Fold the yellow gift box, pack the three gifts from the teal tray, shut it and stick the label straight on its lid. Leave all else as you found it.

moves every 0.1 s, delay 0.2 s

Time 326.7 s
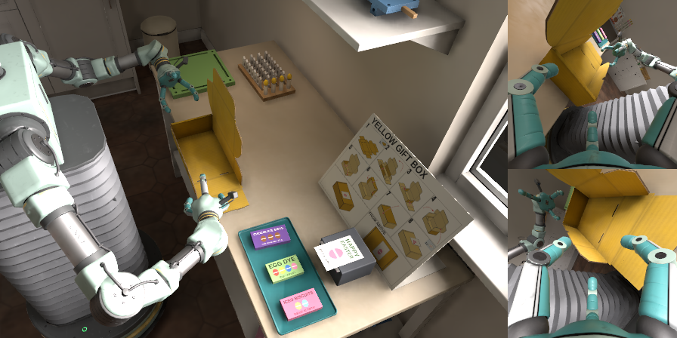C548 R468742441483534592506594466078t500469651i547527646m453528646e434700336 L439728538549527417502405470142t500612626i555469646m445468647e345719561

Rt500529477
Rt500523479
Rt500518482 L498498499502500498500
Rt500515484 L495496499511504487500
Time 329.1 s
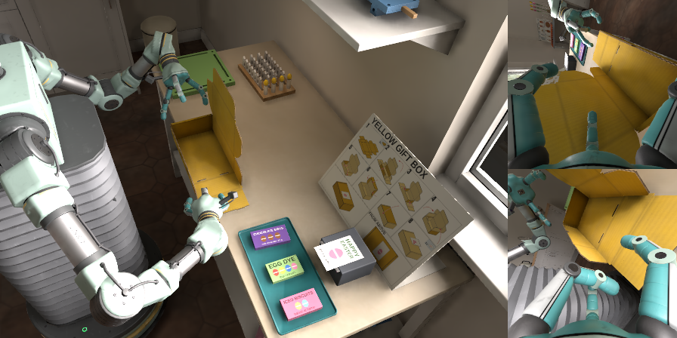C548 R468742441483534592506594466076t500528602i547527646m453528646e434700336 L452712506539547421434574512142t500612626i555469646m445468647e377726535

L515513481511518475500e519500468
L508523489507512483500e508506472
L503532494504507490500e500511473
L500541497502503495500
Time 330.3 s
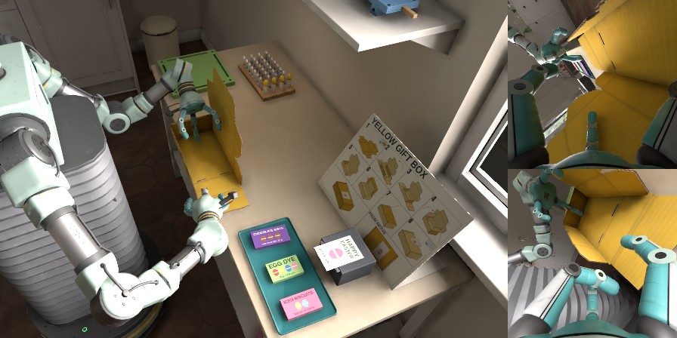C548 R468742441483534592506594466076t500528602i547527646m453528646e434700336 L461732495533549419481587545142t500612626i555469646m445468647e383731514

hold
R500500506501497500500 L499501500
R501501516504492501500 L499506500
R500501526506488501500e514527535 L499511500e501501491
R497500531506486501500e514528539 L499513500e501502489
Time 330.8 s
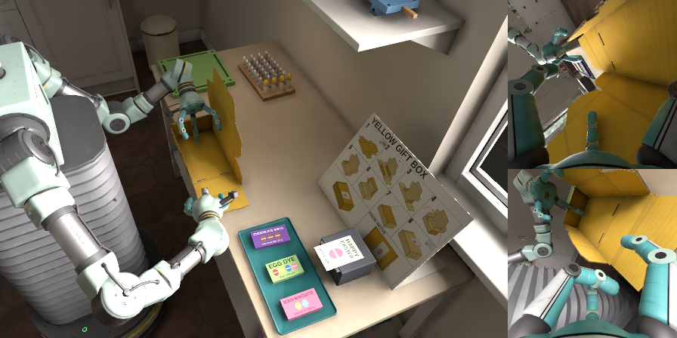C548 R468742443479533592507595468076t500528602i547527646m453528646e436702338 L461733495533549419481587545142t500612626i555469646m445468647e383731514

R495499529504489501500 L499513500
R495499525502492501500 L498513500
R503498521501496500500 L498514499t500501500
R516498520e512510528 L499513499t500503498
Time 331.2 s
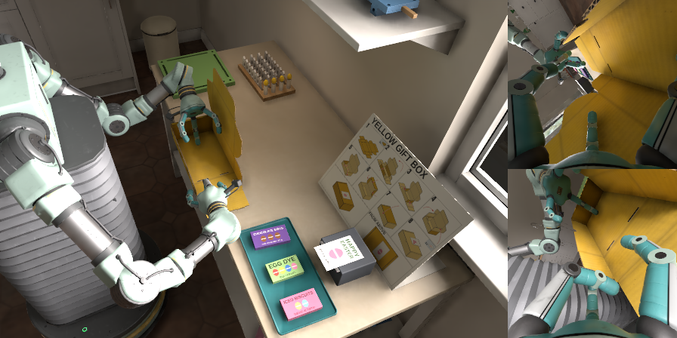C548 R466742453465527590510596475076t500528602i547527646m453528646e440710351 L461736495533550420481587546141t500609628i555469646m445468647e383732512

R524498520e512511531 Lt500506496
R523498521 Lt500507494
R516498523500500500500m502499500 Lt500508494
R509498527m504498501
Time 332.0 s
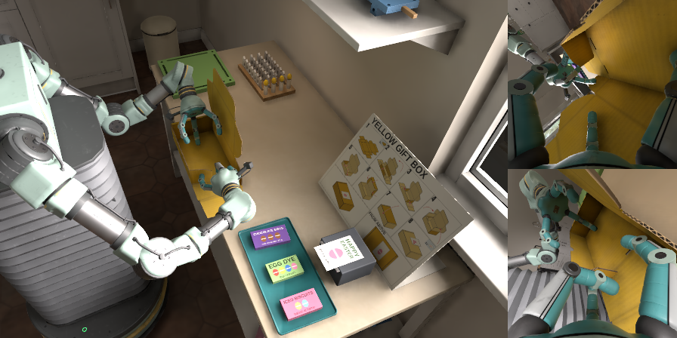C548 R473742470463526589510597476075t500528602i547527646m454527647e446715369 L461737495533553422479585549140t500607630i555469646m445468647e384731512

R482499521m500498499 Lt500505495
R482499519m495500499 Lt500504496
R485499515m489502499 Lt500503496
R490499509m485504499 L498510498t500504496
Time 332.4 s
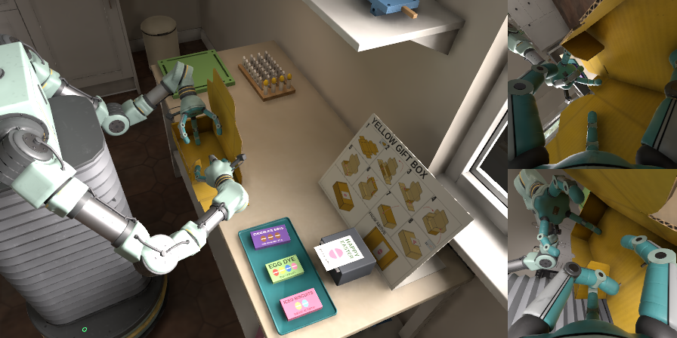C548 R467742478463526589511597476072t500528602i547527646m458525646e445717371 L461737496533554422479584549139t500606630i555469646m445468647e384731512

R497500502m484505499 Lt500506496
R502500497m487505499 Lt500508495
R508500489m491504500
R516500479m497503500 Lt500509494
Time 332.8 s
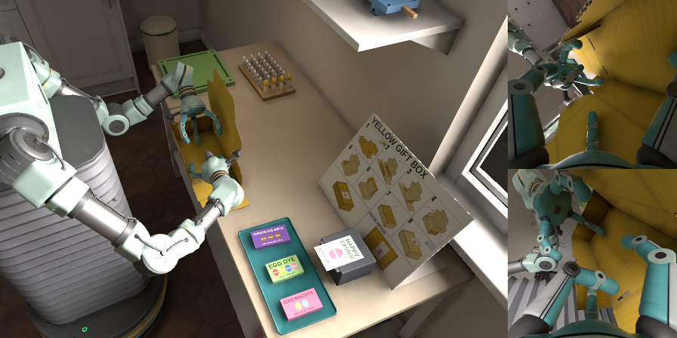C548 R466741479463526589511597476079t500528602i547527646m448528647e445717371 L461737496533554422479584549139t500606630i555469646m445468647e384731512

R521500473m505500501 Lt500509494
R520499472m511497500
R517499473 Lt500509493
R517499471m506498500 Lt500508493
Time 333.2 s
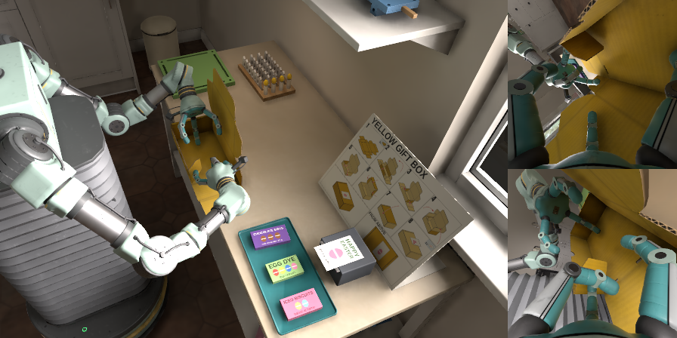C548 R472742471463526589510597476079t500528602i547527646m449530647e446715369 L461737495533553422479585549140t500607631i555469646m445468647e384731512

R518500469499503500500t500500499e496498489 Lt500506494
R519501468498507500500t500500498e491500484 Lt500505495
R520504477495514500500e488501480 Lt500503496
R523505493494522499500
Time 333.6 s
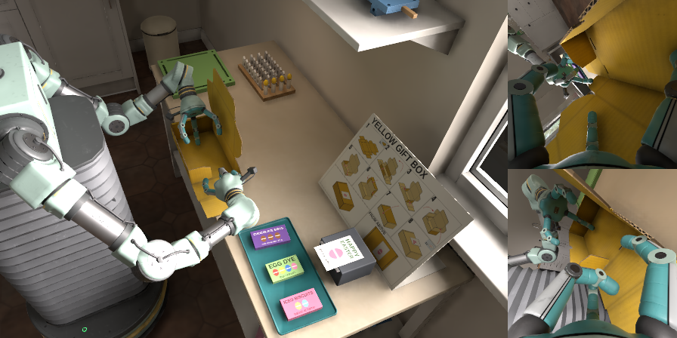C548 R479742460466527590509596475075t500528602i547527646m455528647e445714364 L461737495533554422479584549140t500607630i555469646m445468647e384731512

R520505509494522499500t500500501
R514503519497516499500 Lt500507496
R505501523499507499500t500500502 Lt500508495
R496500523500500500500
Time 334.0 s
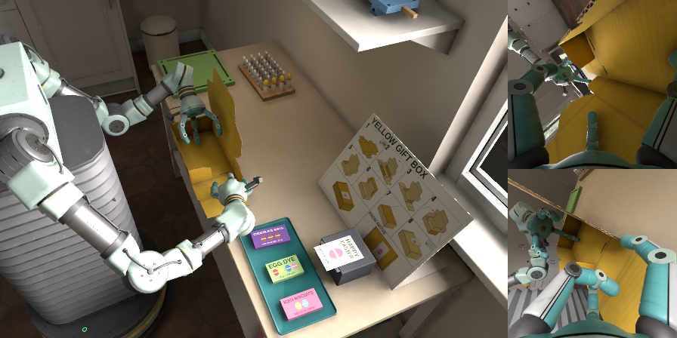C548 R487744460489533594503594467075t500528601i547527646m455528647e442714359 L461737496533554422479584549139t500606630i555469646m445468647e384731512

R487498515501493500500 Lt500509494
R479495503503486500500
R474494494505482501500 Lt500509493
R473494492505483501500
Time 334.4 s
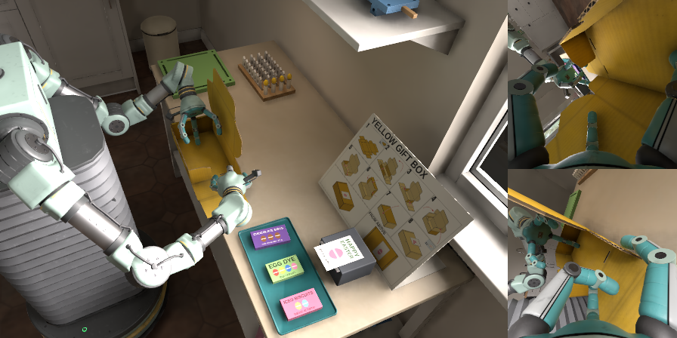C548 R483744466483532593506595469075t500528603i548527646m455528647e443715363 L461737495533553422479585549140t500607631i555469646m445468647e384731512

R474495499504486501500i497499501 Lt500506494
R475496510502490501500i494497501 Lt500504495
R480497519501493501500i492496501 Lt500503496
R487498524i491495500 Lt500503497
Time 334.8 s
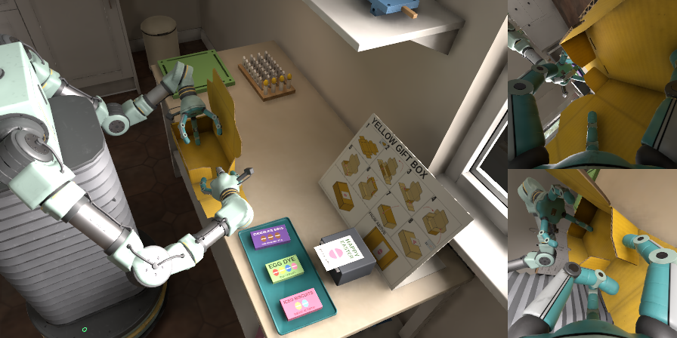C548 R473742464466527590509596475076t500528603i549529647m455528647e443716364 L461737495533554422479584549140t500607630i555469646m445468647e384731512

R494499527i492494499 Lt500505497
R497499528 Lt500508495
R499500528i501498499
R499499527i508502499 Lt500509494
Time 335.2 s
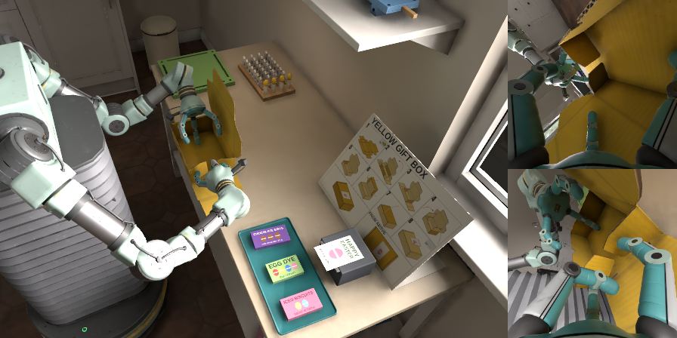C548 R470742473463526589510597476069t500528603i540524646m455528647e444717370 L461737496533554422479584549139t500606630i555469646m445468647e384731512

R500499522i515506499 Lt500509494
R499499513i519509499 Lt500509493
R498500505i517509499
R497500498i511508499 Lt500506495
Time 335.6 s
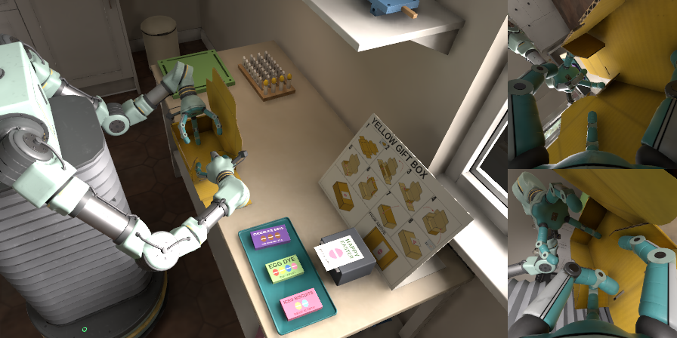C548 R470741480464525590509597476076t500528603i550527646m455528647e445718375 L462737495533554422480584550141t500609630i555469646m445468647e384731512

R498501488 Lt500504496
R501501476 Lt500502497
R504500469 Lt500502496
R506499470i499500500 Lt500501497
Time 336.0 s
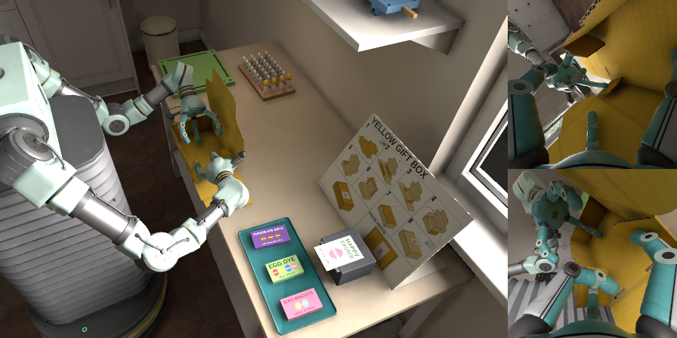C548 R470742477463526589509597476083t500528603i559534645m456528647e445718372 L461737496533554422480584550140t500607630i555469646m445468647e384731512

R508498472t500500498i497499501 Lt500503497
R510499469 Lt500507496
R512498463t500500499 Lt500506497
R514497456t500500501 Lt500507497
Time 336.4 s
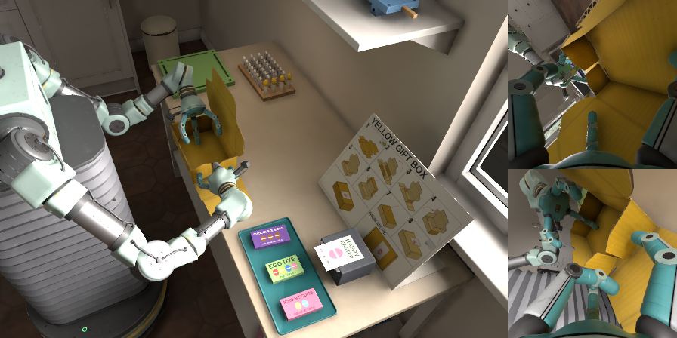C548 R473742466463526589510597476083t500528601i558534645m455528647e444715365 L461737496533554422480584550139t500605629i555469646m445468647e384731512

R514495453501501497500e493495480 Lt500507496
R511494453501503493500e487497475 Lt500508495
R506493455501506485500e478497465 Lt500508494
R502491457500511476500 Lt500508494
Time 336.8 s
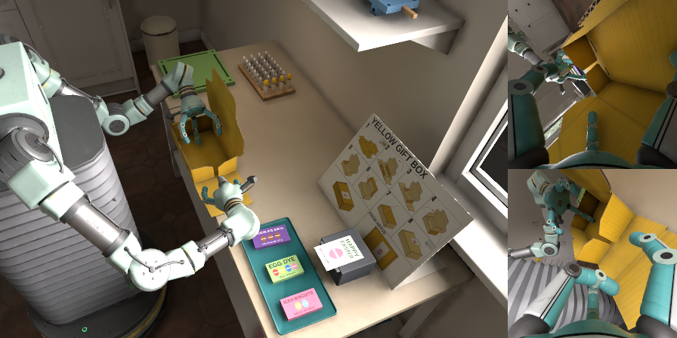C548 R478740449466527590513596476082t500528602i557534646m455528647e441713357 L461737496533554422480584550140t500607630i555469646m445468647e384731512

R498491460501515468500 Lt500509494
R495492463501517462500
R494494469501516465500 Lt500507494
R496495482501510477500t500500499 Lt500505494
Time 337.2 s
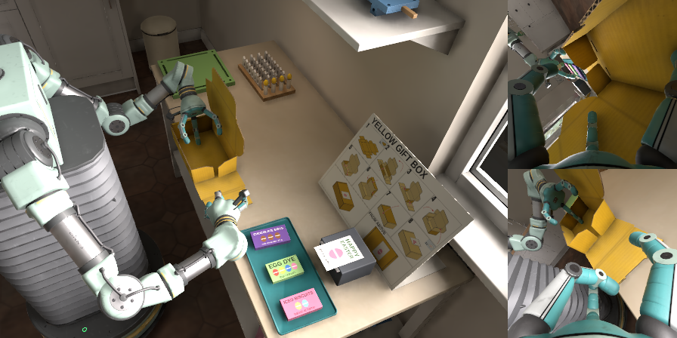C548 R480738433493532594543586474082t500528602i557534646m455528647e427711338 L461736495533553422480584550141t500608631i555469646m445468647e384731512

hold
Lt500502496
R500500501t500500501 Lt500501497
Lt500501497
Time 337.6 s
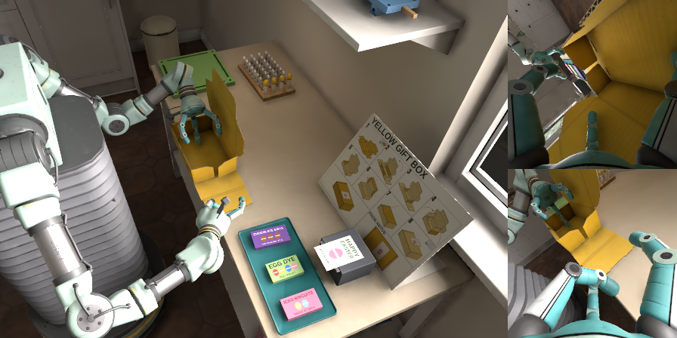C548 R480737429508531595557577470082t500528601i557534646m455528647e419711332 L461737496533554422480584550140t500607630i555469646m445468647e384731512

L498508497t500504497
L498505497t500507497
L497503496t500506497
L494503496t500507496
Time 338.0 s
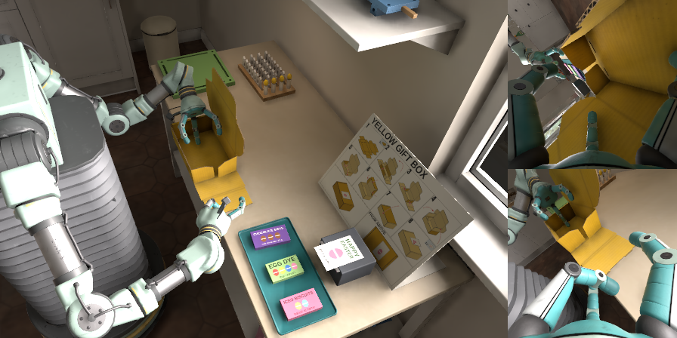C548 R480737428507531595557577471082t500528602i557534646m455528647e419711332 L461737496533554422480584550139t500606629i555469646m445468647e384731512

L491504496t500507495
Rt500500499 L489505495494500499500
L489507495t500507495
L492510497t500507495
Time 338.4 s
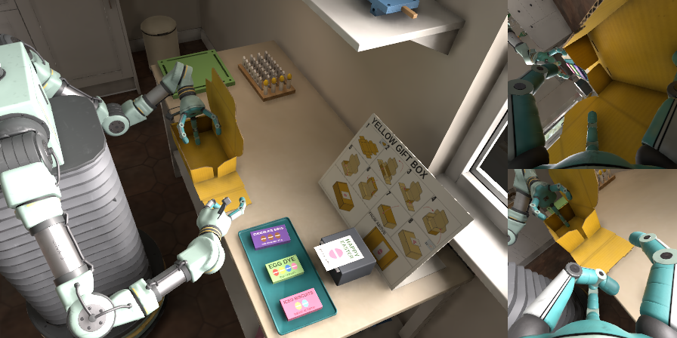C548 R480737428507531595557577471082t500528602i557534646m455528647e418711332 L460736495533552421482585549141t500609628i555469646m445468647e382732512

Rt500500501 L495512498
L496513499t500505495
Lt500504496
Lt500502497
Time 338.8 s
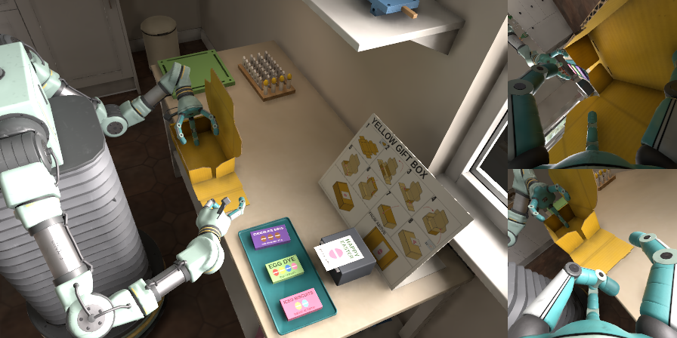C548 R480737428507531595557577471082t500528602i557534646m455528647e418711332 L459736494533552421484585550141t500609630i555469646m445468647e382733512

Lt500501497
hold
R500505499t500500499
R502521495500499500500 L497508496t500507496
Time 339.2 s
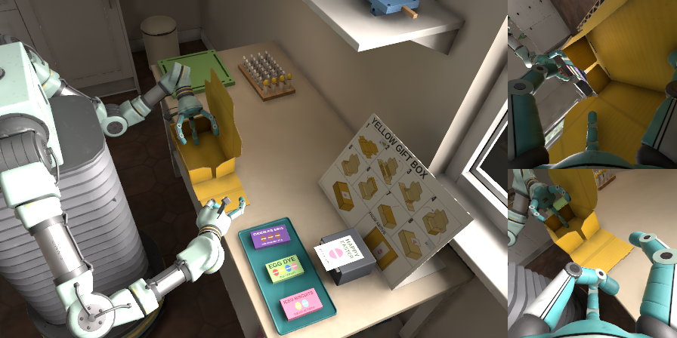C548 R480737429507531595557577471082t500528603i557534646m455528647e419711332 L459737495533553422483585551138t500605630i555469646m445468647e381733512

R503533492500498500500t500500499 L498508496
R503535494
R501528499500498500500t500500501 L499509497t500508495
R498519507 L499510498
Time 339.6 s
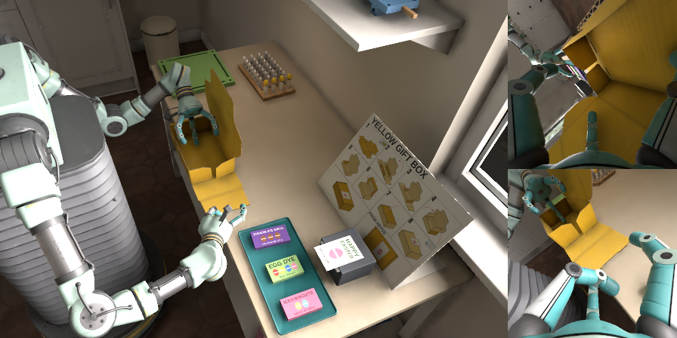C548 R481747426506531595557577472082t500528602i557534646m455528647e418716336 L459737495533553422483585550139t500606630i555469646m445468647e382733512

R494511515 Lt500508495
R491504524 Lt500509494
R490499526 Lt500509493
R492492521
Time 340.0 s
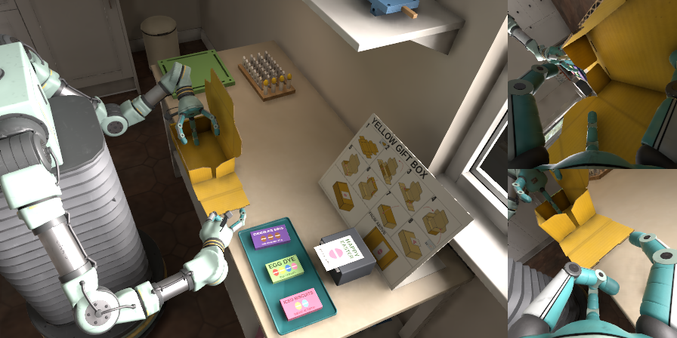C548 R479752431504531595557577473082t500528603i557534646m455528647e417720340 L459737495533553422482585550140t500607631i555469646m445468647e382732512

R496485512t500500499e501498499 Lt500506494
R499477506 Lt500504495
R502470504501503504500t500500499 Lt500503496
R506466505502508515500 Lt500503496
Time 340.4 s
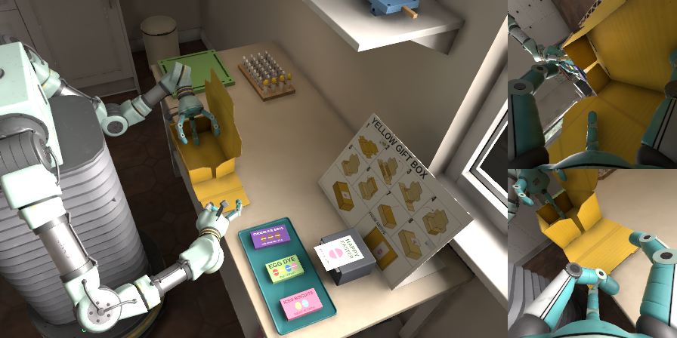C548 R477748436505531595557577472083t500528602i557534646m455528647e418720340 L460737495533553422481584550139t500606630i555469646m445468647e382732512

R510467507504510526500t500500501 Lt500505496
R513472509505508533500 Lt500508495
R513478513505502534500 Lt500508496
R510482516503495530500
